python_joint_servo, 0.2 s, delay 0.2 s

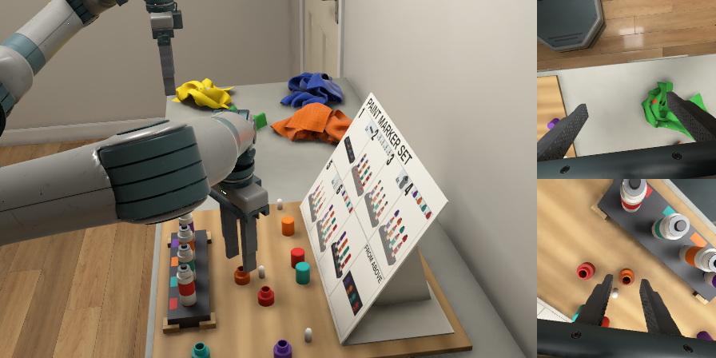R joints 111 25 -115 108 -76 70 -133, 558 -92 66, 0 0 -100, -48 88 0, 44. L joints 116 69 -87 117 -68 109 -127, 456 396 244, 0 0 -100, 0 100 0, 128. Torso joints 584. Camera 496 -974 746, 12 86 -50, 99 -16 -4
right.servo_j([1.943, 0.443, -2.000, 1.888, -1.318, 1.229, -2.313])
right.gripper.move(0.044)
left.servo_j([2.021, 1.196, -1.517, 2.047, -1.194, 1.907, -2.221])
left.gripper.move(0.128)
torso.move(0.584)

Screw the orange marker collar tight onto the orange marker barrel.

right.servo_j([1.902, 0.432, -2.040, 1.892, -1.369, 1.178, -2.293])
left.servo_j([2.022, 1.196, -1.516, 2.046, -1.193, 1.908, -2.221])
